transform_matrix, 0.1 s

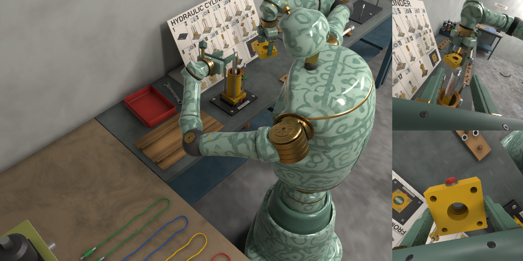R 330 -482 151, -1 0 -100, -59 81 0, 80. L 425 -199 280, -27 -94 -20, -96 26 9, 44. Base. Camera -11 1058 1271, 29 -62 -73, -92 -39 -4
right matrix: -0.810 -0.586 -0.006 0.330 -0.586 0.810 0.001 -0.482 0.004 0.004 -1.000 0.151; gripper: 0.080
left matrix: 0.032 -0.962 -0.273 0.425 -0.217 0.260 -0.941 -0.199 0.976 0.089 -0.200 0.280; gripper: 0.044
base: 0.000 0.000 0.000

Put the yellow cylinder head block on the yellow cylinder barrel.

right matrix: -0.907 -0.421 0.002 0.342 -0.421 0.907 -0.002 -0.442 0.000 -0.003 -1.000 0.198; gripper: 0.069
left matrix: 0.208 -0.976 -0.067 0.423 0.086 0.087 -0.992 -0.197 0.974 0.200 0.102 0.279
